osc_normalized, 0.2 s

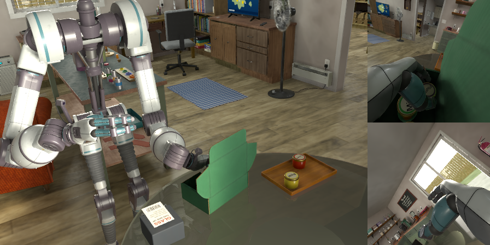R 693 -88 463, 22 97 1, 94 -22 28, 93, tips 22 2 154, 30 115 155, 6 115 154. L 636 310 57, 56 40 -72, 58 -81 0, 53, tips 22 -22 153, 30 -95 155, 6 -96 154. Camera 1587 -345 881, -81 40 -43, 48 88 -8

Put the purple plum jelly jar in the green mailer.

[0.016, 0.254, -0.064, -0.163, -0.130, -0.033, -0.26, 0.000, 0.040, 0.001, 0.000, -0.040, -0.001, 0.000, -0.044, 0.000, -0.005, 0.001, 0.152, 0.002, -0.019, -0.084, -0.06, 0.000, 0.043, 0.003, 0.000, -0.038, 0.000, 0.000, -0.046, 0.000]
